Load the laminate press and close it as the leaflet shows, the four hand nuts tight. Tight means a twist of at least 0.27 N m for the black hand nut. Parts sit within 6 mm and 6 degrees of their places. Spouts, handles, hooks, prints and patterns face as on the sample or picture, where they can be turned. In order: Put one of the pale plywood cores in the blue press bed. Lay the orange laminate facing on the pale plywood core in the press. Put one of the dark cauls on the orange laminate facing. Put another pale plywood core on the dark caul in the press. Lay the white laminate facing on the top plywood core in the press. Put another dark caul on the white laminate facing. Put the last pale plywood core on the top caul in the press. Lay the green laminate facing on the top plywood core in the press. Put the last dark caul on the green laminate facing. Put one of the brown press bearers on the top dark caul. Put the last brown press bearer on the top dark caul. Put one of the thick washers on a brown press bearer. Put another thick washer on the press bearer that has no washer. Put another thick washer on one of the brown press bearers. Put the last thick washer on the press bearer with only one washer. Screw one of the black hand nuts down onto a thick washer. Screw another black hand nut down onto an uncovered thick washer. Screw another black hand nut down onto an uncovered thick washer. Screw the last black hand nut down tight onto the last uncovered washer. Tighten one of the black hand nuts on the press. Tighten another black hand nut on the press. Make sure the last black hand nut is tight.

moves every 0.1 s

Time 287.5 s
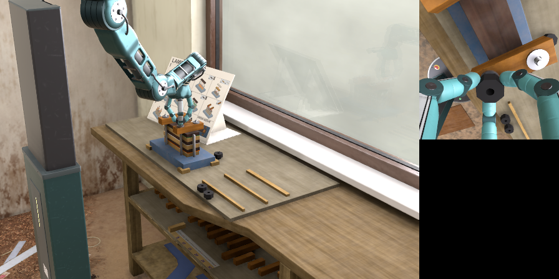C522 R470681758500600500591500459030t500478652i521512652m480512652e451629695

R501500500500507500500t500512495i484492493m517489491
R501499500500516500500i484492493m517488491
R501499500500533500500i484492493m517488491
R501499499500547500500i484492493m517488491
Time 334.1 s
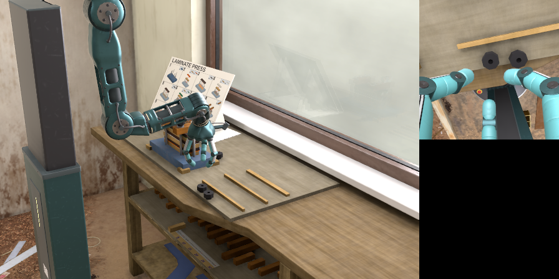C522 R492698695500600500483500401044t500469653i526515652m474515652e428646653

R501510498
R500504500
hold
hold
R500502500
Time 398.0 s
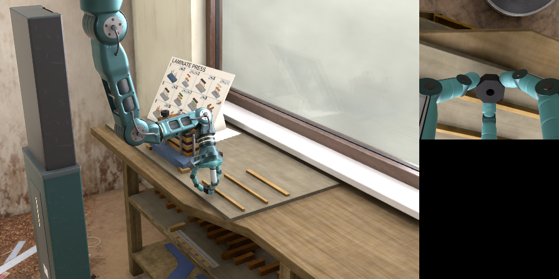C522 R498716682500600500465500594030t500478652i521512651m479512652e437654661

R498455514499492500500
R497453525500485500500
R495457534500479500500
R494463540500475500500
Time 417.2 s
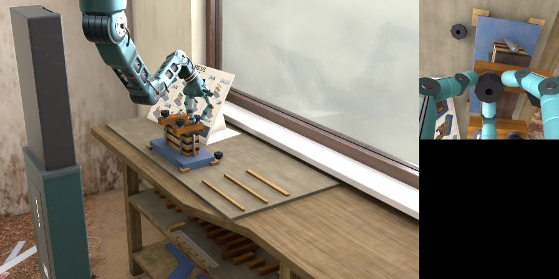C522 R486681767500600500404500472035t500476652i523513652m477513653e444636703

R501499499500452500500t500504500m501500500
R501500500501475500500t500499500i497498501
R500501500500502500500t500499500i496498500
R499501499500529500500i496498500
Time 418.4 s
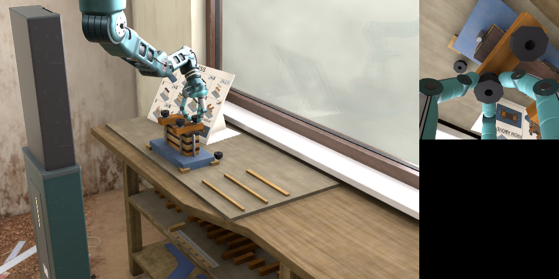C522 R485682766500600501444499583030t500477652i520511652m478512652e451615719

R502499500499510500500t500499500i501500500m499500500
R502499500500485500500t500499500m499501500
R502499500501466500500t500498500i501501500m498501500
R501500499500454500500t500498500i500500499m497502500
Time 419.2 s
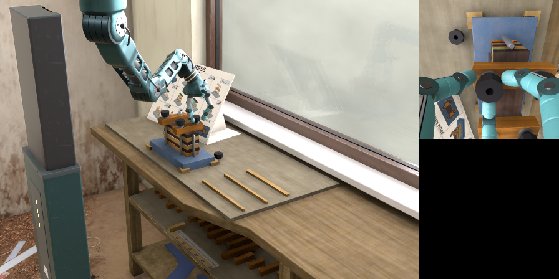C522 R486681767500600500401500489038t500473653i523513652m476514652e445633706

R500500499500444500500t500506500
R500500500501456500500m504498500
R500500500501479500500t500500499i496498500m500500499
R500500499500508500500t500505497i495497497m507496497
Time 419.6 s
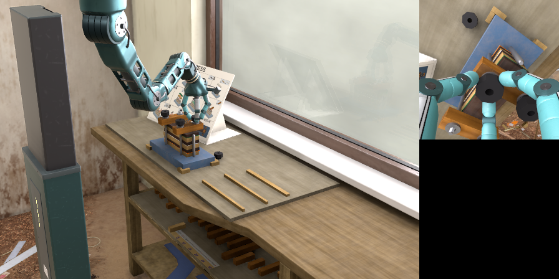C522 R486681766500600500417500444033t500476653i520512653m477513653e445639698

R500501499500534500500t500510495i489494494m513492494
R499501500500550500500t500512495i488493493m516491493
R499500501499555500500t500509497i491495496m513492495
R500499501499556500500t500510497i490494496m514492494
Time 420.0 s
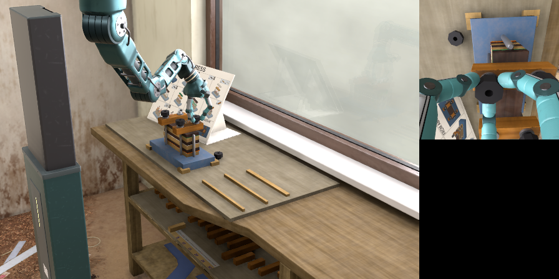C522 R486682766499600500401499511030t500478652i519511651m478513652e445634705

R500499501500556500500t500511496i488493494m515491493
R501500502500554500500t500512495i486492493m517490492
R501500502499550500500
R502499502499543500500t500508497i490494496m512493495
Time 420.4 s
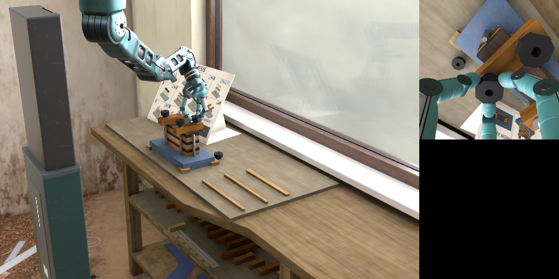C522 R485682766500600500435500576029t500478652i519511651m478512652e449619717

R502499501500527500500t500502499i497498499m503498499
R502500501500508500500t500499500i501500500m499500500
R502500501500483501500t500499500i501501500m499501500
R502500501500464501500t500498500i501501500m498501500
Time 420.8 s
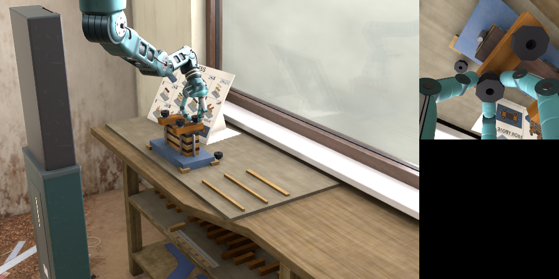C522 R486682766499600500434499575034t500476652i522512652m477513652e451615720

R501500500500453500500t500498500i501501500m497502500
R500500500500447499500i501500499m498501500
R500500499500444499500m500500499
R500500498500443500500i500500499m500500501
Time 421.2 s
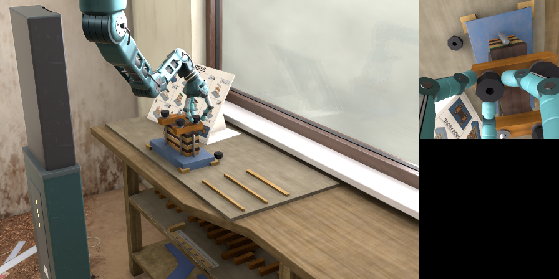C522 R486681767500600500400500507037t500474652i523513652m476514652e445631708

R500500498501443500500t500505500i501501500m504498500
R501500499501444500500i502501501
R501500500500459499500m505497500
R500500500500480499500t500501500m501499500
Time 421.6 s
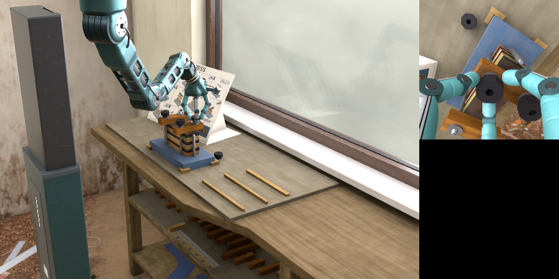C522 R486681767500600500418500443035t500477653i524514652m477513653e445639698

Rt500505498i493496498m508495497
Rt500510495i487493494m514492493
Rt500513493i484491492m517490491
R500500499500514501500t500513494i488493494
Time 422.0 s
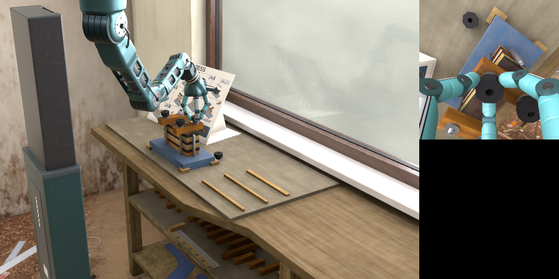C522 R486682767500600500418500443029t500478652i520511650m479512652e445639698

R500500499500536501500
R500500499500551500500i489494495
R499500500499556500500t500511496i491495496m514492493
R500500500499556500500t500512495i489494495m516491492
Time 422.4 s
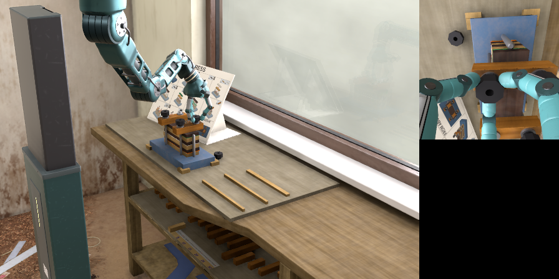C522 R486682766499600500401499513030t500478652i520512650m479512652e445633706

R500500500500556500500
R500499501500554500500
R501499501500550500500
R501500501500542500500t500507497i494497498m509494496
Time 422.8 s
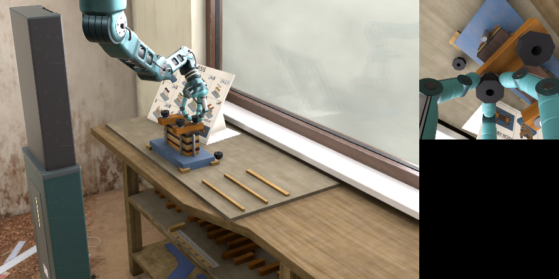C522 R486682766500600500436500577029t500478652i520512651m479512652e450619717

R501499501500526500500t500501499i498499499m502499499
R501500501500505501500t500499500i501500500m499500500
R501500501500480501500t500499500m499501500
R501500501501463500500t500498500i501501500m498501500
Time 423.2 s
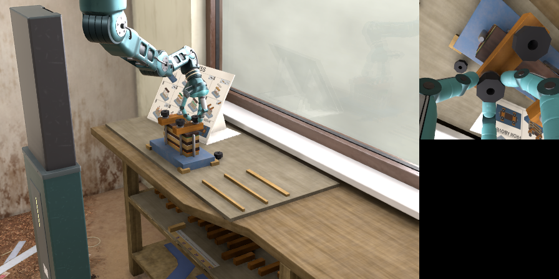C522 R486682766499600500432500574034t500476652i522513651m478513652e451615720

R500500500501453500500
R499500500500447500500
R500500499500444499500i500500499
R501501499500443499500t500500501i502501501
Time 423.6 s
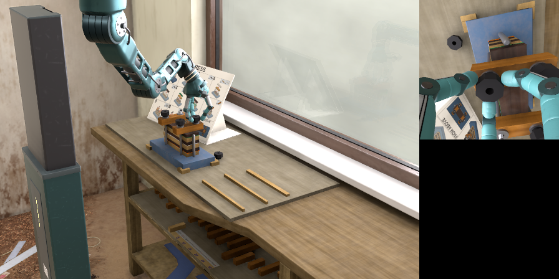C522 R486682767500600500400500505036t500475652i523513651m476514652e445631708

R501501499500444500500t500499500m503498500
R500500499501445500500i503502502
R500499499501460499500t500502499i499500500m502499499
R501500499501482499500t500507498i492496497m507496497
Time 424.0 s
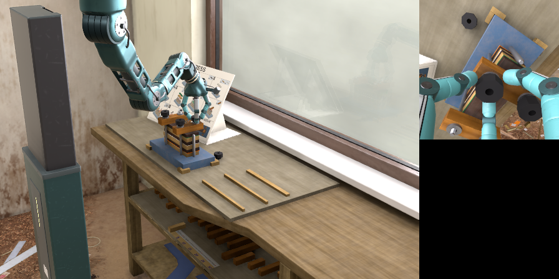C522 R486681767501600500418501443036t500475652i525514652m477513652e445639698

R500501499500496500500t500512496i486492494m513493494
Rm513492494
R500500499t500510496i490494496m514492494
R500500499500516501500t500516493i483490491m522487488
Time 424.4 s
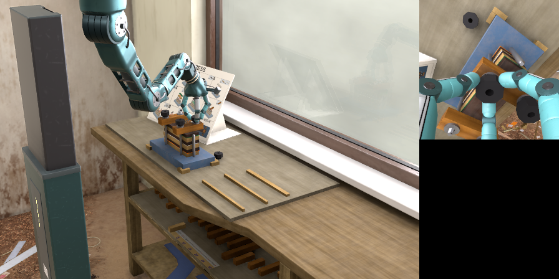C522 R486682767500600501417500444030t500478651i520511650m479512652e445640698

R499500499500539501500t500520490i478487487m526485484
R499500500499553501500t500522488i475486484m529483481
R499500500499556500500t500525486i472484481m532481477
R499500500499556500500t500527484i469482478m535479474
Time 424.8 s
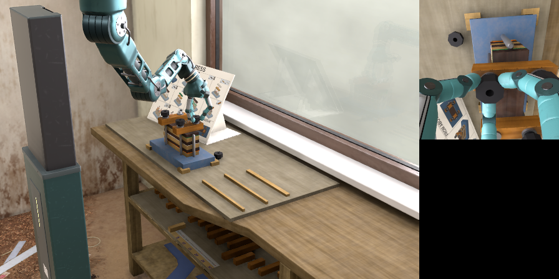C522 R486682766500600500401500514028t500479651i519511650m479512651e445633706

R500500501500557500500t500527484i468482477m536479473
R500499501500554500500i469482477
R501499502499551500500
R501499502499541501500
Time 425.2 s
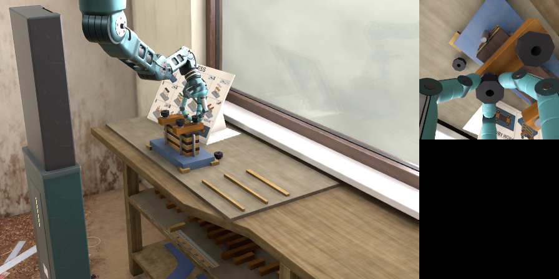C522 R485682766500600500437500578028t500480650i519511650m479512651e450618718

R501499501500523500500
hold
hold
R501500500500500500500
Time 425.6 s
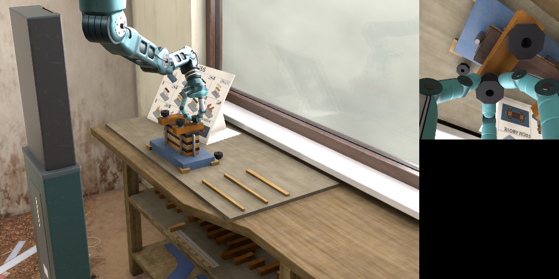C522 R485682766500600500447500585028t500480650i519511650m479512651e452613721

hold
hold
hold
Rt500526485i469484479m534480475
R501500501500502501500t500513494i484492492m518489491
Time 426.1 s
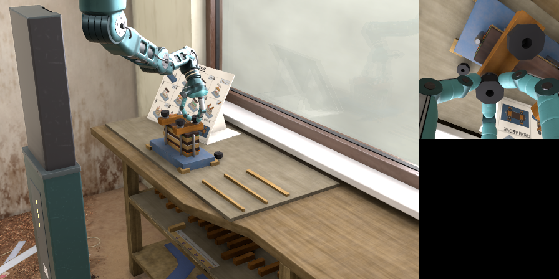C522 R485682766501600500447501585028t500480650i519511650m479512651e452613721

R502499501501503501500t500499500i499500500m501500500
Ri501500500m499500500
R502500501500500500500t500499500i501500500m499501500
R502500501500498500500t500498500i501500500m499501500
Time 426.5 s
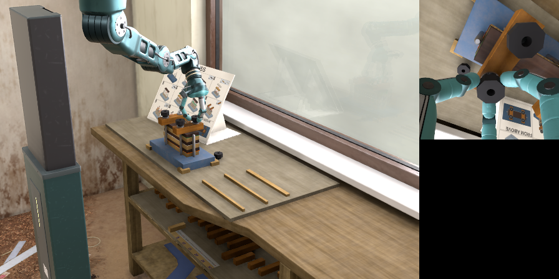C522 R486682766500600500448500585033t500477651i522513651m477513652e452612721

R501500502500494500500t500497500i501501500m498501500
R500500502500478501500t500492500i505503500m495503500
R500500501501462501500t500492501i507504501
R500501499501451500500i507504501
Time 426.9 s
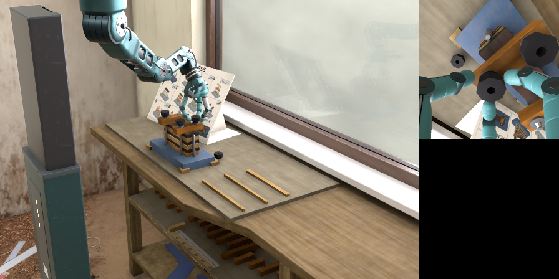C522 R486682767499600500420499559045t500470651i527516651m473516652e449620717

R499500499500447499500t500497501i503502501m498501501
R499500499500445499500t500498501i500500501
R500500499500445500500t500499501i500500501
R501500499500445500500t500505500i495497500m505497500
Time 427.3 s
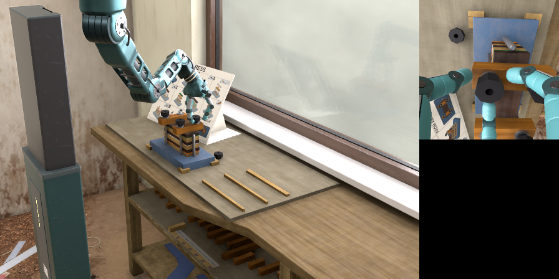C522 R486682767499600500401499484050t500467653i529517653m472516653e445634705

R501500499501446500500t500512500i491495500m510494500
R501500499501461499500t500512500i489494500m510494500
R501500500501482499500t500504499i494496498m506496498
R500500499t500511494i483490491m518490490
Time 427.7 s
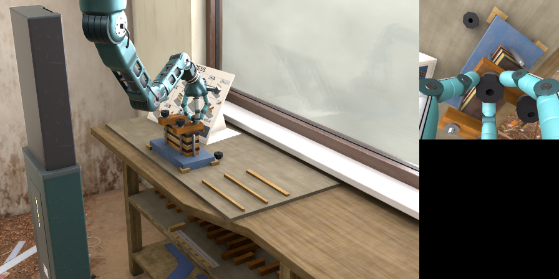C522 R486682767500600501419500441032t500477652i521512652m478513653e445639698

Rt500519488i475486483m528484481
R500500499500501500500t500523487i472484481m531482478
R500499499500511500500t500527484i468481476m536479473
R500498499500526500500t500523488i472484481m532481478
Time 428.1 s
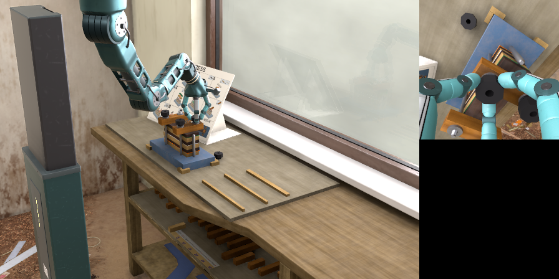C522 R486682767500600501413500451028t500479650i519511650m479512652e445639698

R500499499499535500500t500518491i477487486m527484483
R500499500499537500500t500521489i473485483m531482479
R500498500500527500500t500524486i470483479m534480475
Rt500526485i468482476m536479472
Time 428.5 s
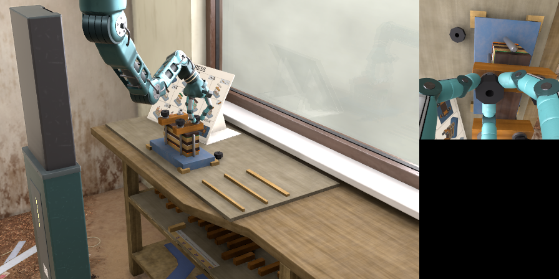C522 R486682766500600500400500491028t500479650i519511650m479512652e445635704

R500498500500503500500
Ri468482476
hold
R500498500500512500500
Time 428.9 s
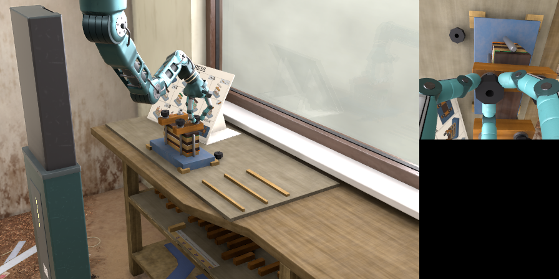C522 R486682766500600500400500493028t500479650i519511650m479512651e445635704

R500498500500527500500
R500499500500536500500
R500498501500538500500
R501498501499527500500
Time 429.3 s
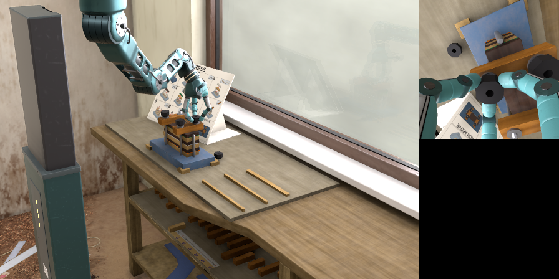C522 R486682766500600500408500540028t500479650i519511650m479512651e446628710

R501498501499513500500
hold
hold
R501498501501516500500
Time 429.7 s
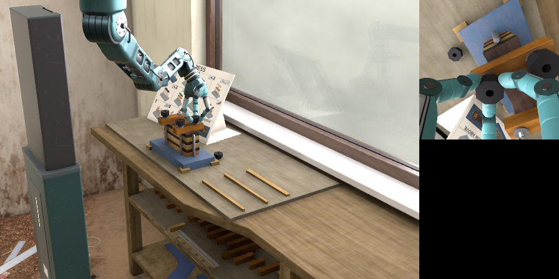C522 R486682766500600500411500546028t500479650i519511650m479512651e447626713

R501498501501532500500
R501499501500539500500
R502499501500536500500
R502498501500524500500
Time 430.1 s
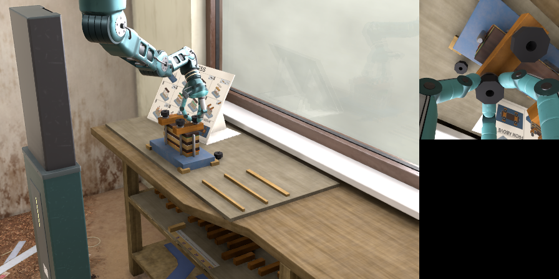C522 R485682766500600500444500583028t500479650i519511650m479512651e451615720

hold
hold
hold
R501500500500500500500
hold
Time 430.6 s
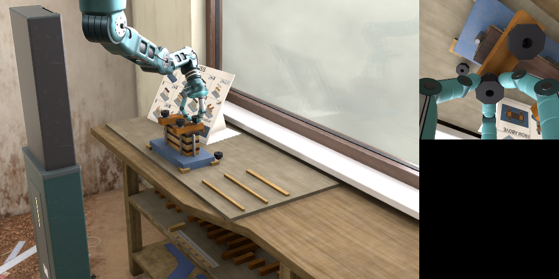C522 R485682766500600500446500584028t500479650i519511650m479512651e452613721

Rm536478472
Ri467482476m536478472
R501500500500500500500i467483476m536478472
Ri467483476m536478472
Ri467483477m536478472
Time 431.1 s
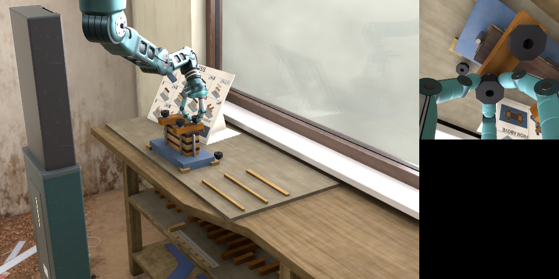C522 R485682766501600500445501583028t500479650i519511650m479512651e451613721

Ri467483477m536478472
Rt500518491i476487486m527483483
R501499500500504501500t500506498i492496497m509495497
R502499501500506501500t500499500i501500500m499500500
R502499501500503500500t500499500
